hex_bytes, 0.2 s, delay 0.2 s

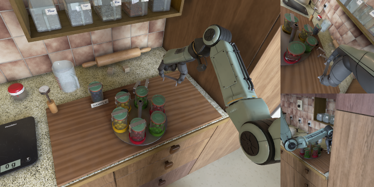R 155 531 605, 5 99 10, -90 0 44, 37, tips 20 18 149, 19 94 150, 8 54 76, -13 51 68. Base. Camera 654, 3 73 69, 100 -4 0

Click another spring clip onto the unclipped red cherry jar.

9048337687E67EC640D01800800800800800800800800800800800800800800800
